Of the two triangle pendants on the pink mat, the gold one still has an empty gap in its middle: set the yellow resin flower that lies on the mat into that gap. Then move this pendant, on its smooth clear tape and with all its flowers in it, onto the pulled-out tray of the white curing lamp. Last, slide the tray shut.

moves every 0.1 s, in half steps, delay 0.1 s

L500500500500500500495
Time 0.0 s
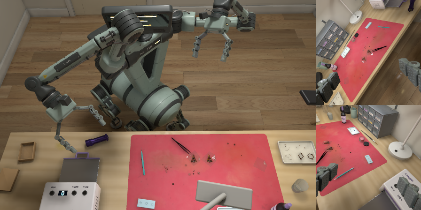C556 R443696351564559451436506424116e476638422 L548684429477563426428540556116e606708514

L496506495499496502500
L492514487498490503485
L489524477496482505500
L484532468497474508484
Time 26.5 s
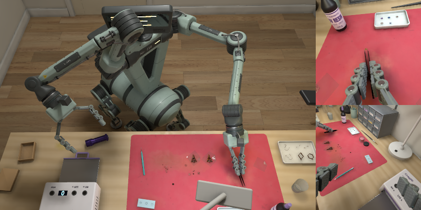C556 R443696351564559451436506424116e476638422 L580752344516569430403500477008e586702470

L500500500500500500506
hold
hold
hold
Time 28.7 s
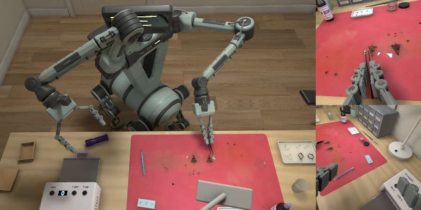C556 R443696351564559451436506424116e476638422 L551751378516558421402500480007e597698489

L477504525496502499500
L488502513
hold
hold
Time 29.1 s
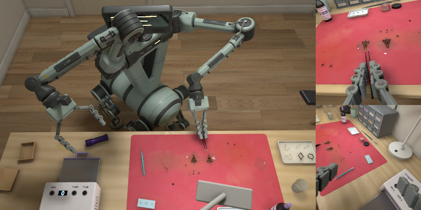C556 R443696351564559451436506424116e476638422 L547752383516556419402500481007e598699490

hold
hold
L505502486
L512502474
L510504473
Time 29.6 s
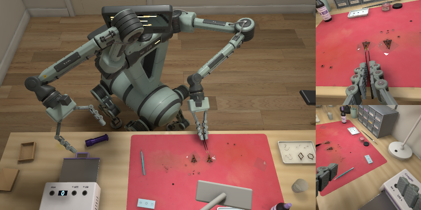C556 R443696351564559450436506424116e476638422 L548752381516556419402500481007e598700490

L507504480
L504508488
L502510494
hold
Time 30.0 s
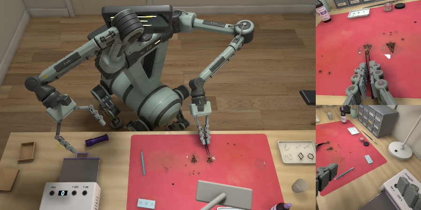C556 R443696351564559450436506424116e476638422 L549753377516556419402500481007e597701488

hold
hold
L500500500500500500510
L500500500500500500506
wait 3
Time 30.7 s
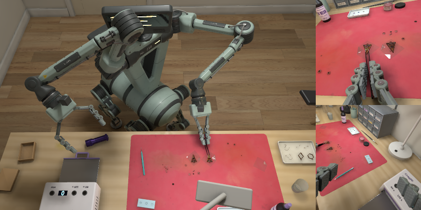C556 R443696351564559451436506424116e476638422 L550754377516556419402500481012e597702487

hold
hold
hold
L500500500500500500487
hold
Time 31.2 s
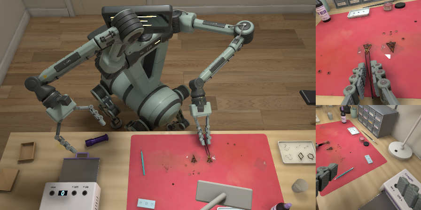C556 R443696351564559451436506424116e476638422 L549754377516556419402500481011e597702487

hold
hold
hold
hold
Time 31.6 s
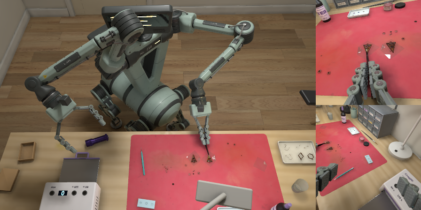C556 R443696351564559451436506424116e476638422 L549754377516556419402500481003e597702487

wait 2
L496490499e495486496
L490482500500498500500
L483484500500490500500
L478494499500484500500
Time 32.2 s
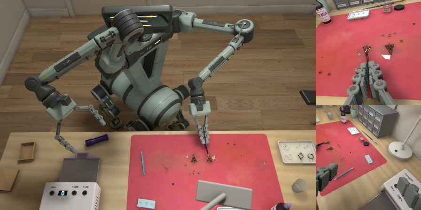C556 R443696351564559450436506424116e476638422 L548751377517556419402500480003e596699487

L468500499500480500500
L458498499500476500500
L454498499500472500500
L454500499500472500500e442494430
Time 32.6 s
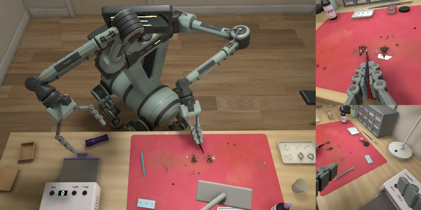C556 R443696351564559450436506424116e476638422 L540751377530556423407500464003e590699476

L456500500500474500500
L456498500500474500500
L453500500500474500500
L454500499500474500500
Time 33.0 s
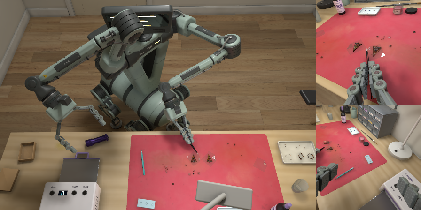C556 R443696351564559450436506424116e476638422 L531751377545557431416500445003e577699462

L458500499500476500500
L464500501500478500500
L477500501498484499500
L487502501498490499500
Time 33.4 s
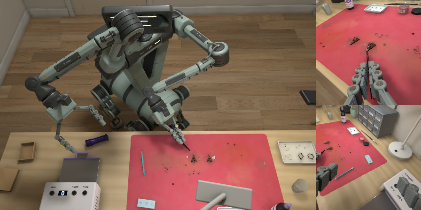C556 R443696351564559450436506424116e476638422 L522751377556557440427500431003e564700452

L492506501500494500500
L490510500
L493514500
L496514499
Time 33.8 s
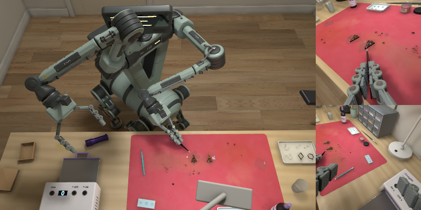C556 R443696351564559450436506424116e476638422 L520753377559556442430500429003e559702449

L498508499
hold
hold
L500500500500500500512
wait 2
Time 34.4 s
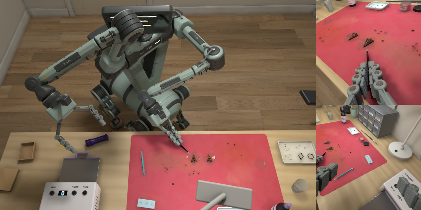C556 R443696351564559451436506424116e476638422 L520754377559556442430500429003e559703448

hold
hold
hold
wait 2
R500500500500500500460 L502482501
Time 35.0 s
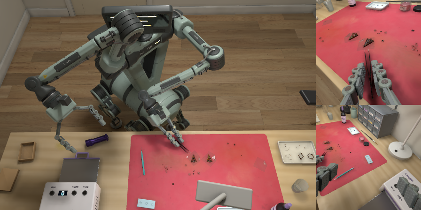C556 R443696351564559451436506424116e476638422 L520754377559556442430500429016e559703448

R500500500500500500460 L503466502
R500500500500500500460 L510458510e508456513
R500500500 L519456519e513438522
L535456533e531448532
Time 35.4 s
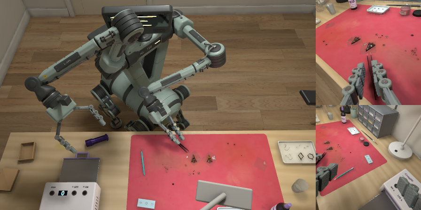C556 R443696351564559451436506424112e476638422 L521746378559556442430500429016e561694451

R500500500500500500460 L551458549e547448547
R500500500500500500460 L563462559e555442560
R500500500500500500460 L568466562e562456568
R500500500500500500460 L573474563503502500500e570476574
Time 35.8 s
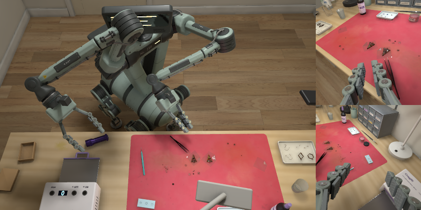C556 R443696351564559451436506424071e476638422 L532737389558556441429499429016e573683464

R500500500500500500468 L577482561e573488580
L578486562500502500500e569494588
R500500500 L578486562500502500500e566496596
L578486562503502500500
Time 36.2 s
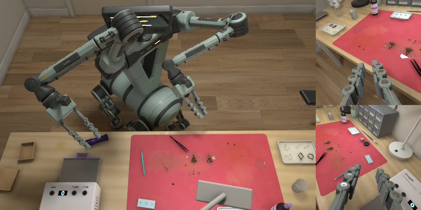C556 R443696351564559451436506423034e475638422 L549733403557556440428499431016e589681484

L577488561503502500500
L578488562500502500500
L577486564500502500500
L576486563502502501500
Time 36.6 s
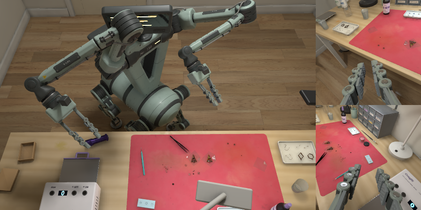C556 R443696351564559451436506423034e476638422 L564731415555557439426500433016e598684503

L577486561503502500500
L575488560501502498500
L569488555500502500500
L554490545500502500500
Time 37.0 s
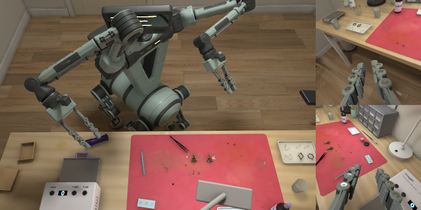C556 R443696351564559451436506423034e476638422 L582727431554557438424500435016e603693538

L541494532
R500500500 L521498518
L506500505500500500500
L500500500
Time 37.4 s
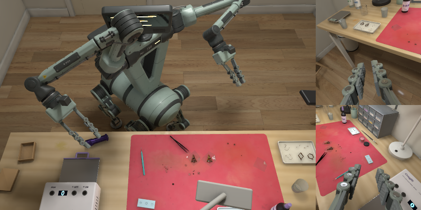C556 R443696351564559451436506424034e476638422 L590726437553557437424500435016e602696547

hold
L500498500
R500492500e502492501 L500492500e498486499
R500478500e502478501 L500480500e499472502
R500464500e502464501 L500464500e500462500
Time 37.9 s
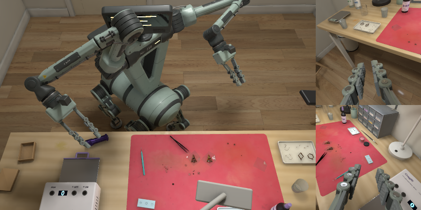C556 R443695351564559451436506424034e476638422 L590725437553557437424500435016e602695547

R500454500e502458501 L500454500e500458500
R500450500e502458504 L500448500e500454500
R500454500e500460503 L500454500e500458500
R500460500e502460501 L500460500e501462498
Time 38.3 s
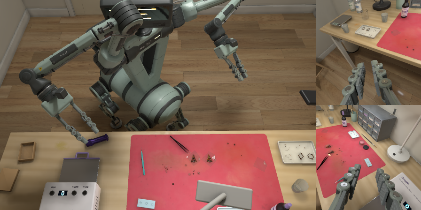C556 R443684351564559451436506424034e476627422 L590714437553557437424500435016e602684547

R500460500e500460500 L500460500e500460500
R500460500e500460500 L500460500e500458500
R500462500e500460500 L500462500e500460500
R500460500e500460500 L500462500e500460500
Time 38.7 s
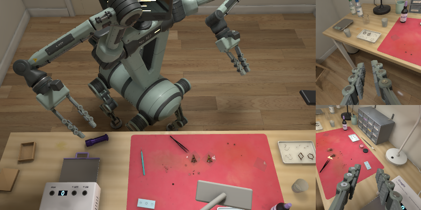C556 R443676351564559451436506424034e476621422 L590707437553557437424500435016e602677547

R500460500e500460500 L500462500e500462500
R500464500e501460498 L500462500e501462498
R500472500e501460496 L500470500e501464498
R500484500e500474497 L500484500e500476500
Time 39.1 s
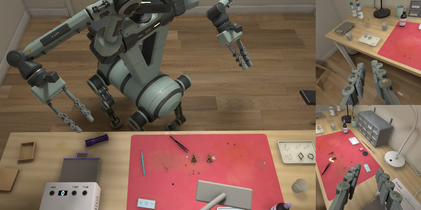C556 R443667351564559451436506424034e476610422 L590697437553557437424500435016e602666547

hold
hold
hold
hold
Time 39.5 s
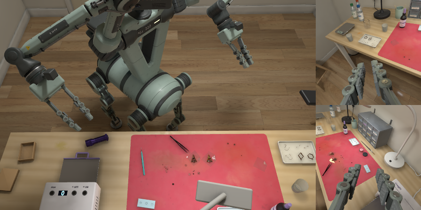C556 R443666351564559451436506424034e476609422 L590696437553557437424500435016e602665547

hold
hold
R500500500500502500500
R498502499 L500500500
R498502499503504500500
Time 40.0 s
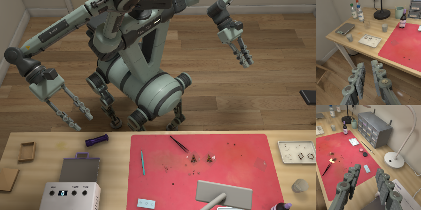C556 R443666351564559450435506424034e476609422 L590696437553557437424500435016e602665547

R497504498507506498500
R498504496507508498500
R498504496507508498500
R497504498508510496500e511508488
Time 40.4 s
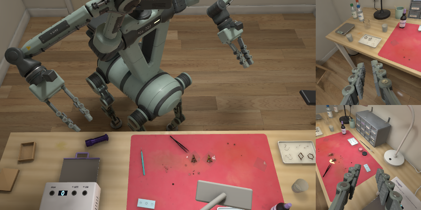C556 R443666350563560450432510427034e477609421 L590696437553557437424500435016e602665547

R497506498509512494500
R496508495511514495500
R496506495511516495500e515512489
R496506495512518494500
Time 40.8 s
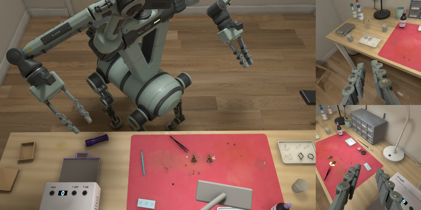C556 R442668349560561449427517434034e479611419 L590696437553557437424500435016e602665547

R495508494513518492500e516514485
R492510494513520492500e516518482
R492510494516522492500e517518483
R495510494516524492500e519518484
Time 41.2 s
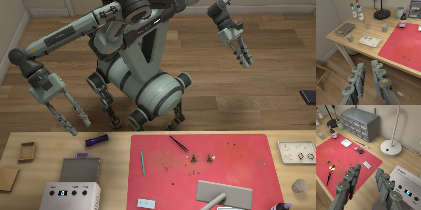C556 R441669348556563446419527447034e483614416 L590696437553557437424500435016e602665547

R493508492514526491500e521520485
R493510492514526491500e520522483
R493512492517528490500e521524481
R490510493517530487500e521526481
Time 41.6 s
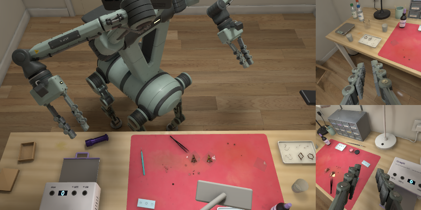C556 R439672346549567444413539470034e488620411 L590696437553557437424500435016e602665547

R490510493517532487500e521530481
R490512493515532489500e524530481
R492510491514534488500e524532481
R492510491515536486500e524534481
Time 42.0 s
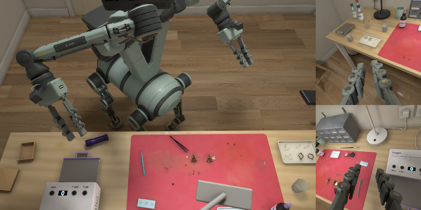C556 R437674345542569442413548494034e492625408 L590696437553557437424500435016e602665547

R492510491515538486500e524538481
R490510493513538485500e524540481
R490510493512540484500e524542481
R492510491512540484500e524544481
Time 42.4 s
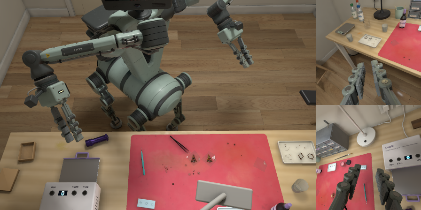C556 R435676343532572438423557528034e499635403 L590696437553557437424500435016e602665547

R492508491510542483500e524546481
R492508491510542483500e524550481
R494508491507542483500e523552485
R494508491506544482500e522554487
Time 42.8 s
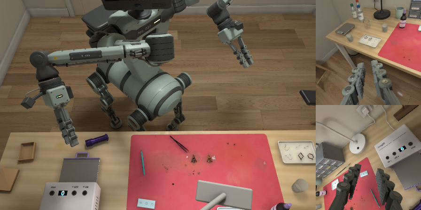C556 R433678341522574436441562551034e502643399 L590696437553557437424500435016e602665547

R494506491504544481500e521554485
R496506492503544480500e521558485
R499506492501546478500e519562487
R502506491498544479500e517564490
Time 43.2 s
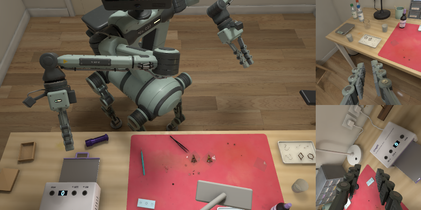C556 R432679340511574433471567569034e507655396 L590696437553557437424500435016e602665547

R503504490498544479500e514566491
R503504490497544478500e512568491
R505506489495542476500e512568494
R509506492492542477500e510566500
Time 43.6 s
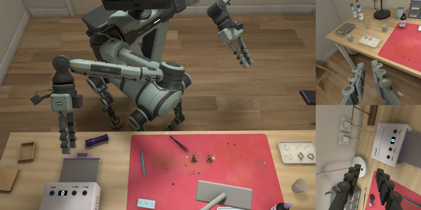C556 R433681337498572430511570571034e511673394 L590696437553557437424500435016e602665547

R512506491491542476500e510570503
R512506491489542475500e506572502
R512508491488540476500e497576500
R510508490488540479500e493584500
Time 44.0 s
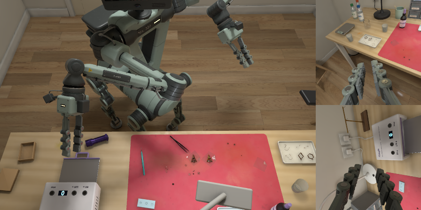C556 R435682335488568427545569557034e512690395 L590696437553557437424500435016e602666547

R504508491487542483500e487594501
R493508492489542492500e475600497
R482502494491542508500e459606492
R465490497495540531500e441608489
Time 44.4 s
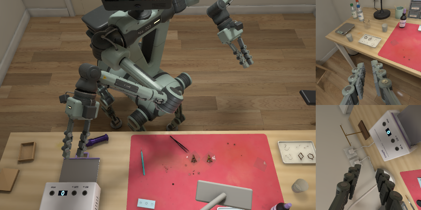C556 R436683334473564427564568536034e509705394 L590696437553557437424500435016e602665547

R454474501503538554500e425608484
R454450506509536576500e406604483
R466428512514536592500e390596484
R493410517518538605500e378588487
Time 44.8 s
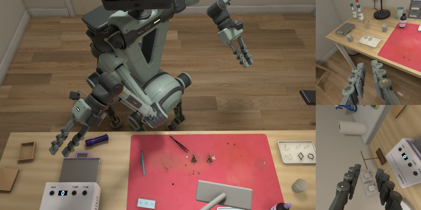C556 R427677334432545442541589520034e493729391 L590696437553557437424500435016e602665547

R531404518520538614500e367578492
R578410515520538621500e358566498
R623428511515538625500e353552504
R673460508510534631500e349536510
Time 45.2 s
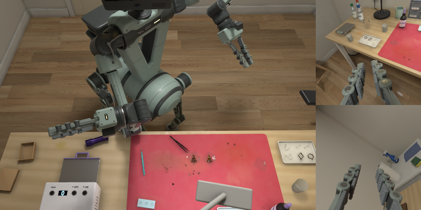C556 R438656338410468471459585534034e460747389 L590696437553557437424500435016e602665547

R494504495501500498500
hold
R501500496500500500500
hold
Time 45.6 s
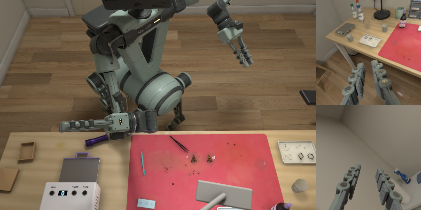C556 R440654339411463472455582535034e460747389 L590696437553557437424500435016e602665547

hold
L501500496
R501494498
R501488498
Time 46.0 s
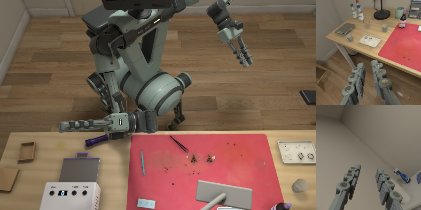C556 R439654338411464472455583535034e460747389 L589696437553557437424500435016e602665547

R500484503 L500500500
R499488504
hold
hold
